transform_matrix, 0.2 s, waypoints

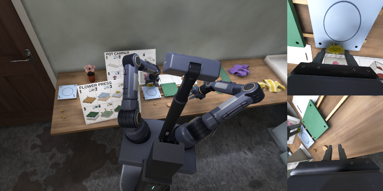R 446 -220 95, 10 47 -88, -21 -85 -48, 20. L 582 99 27, 22 9 -97, -36 93 0, 64. Base. Camera -432 138 1172, 61 0 -79, 12 -99 9
right matrix: 0.973 -0.208 0.102 0.446 -0.232 -0.850 0.472 -0.220 -0.012 -0.483 -0.876 0.095; gripper: 0.020
left matrix: -0.909 -0.357 0.216 0.582 -0.347 0.934 0.086 0.099 -0.233 0.003 -0.972 0.027; gripper: 0.064
base: 0.000 0.000 0.000

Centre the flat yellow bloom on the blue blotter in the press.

left matrix: -0.908 -0.357 0.219 0.579 -0.347 0.934 0.085 0.099 -0.235 0.002 -0.972 0.029; gripper: 0.063
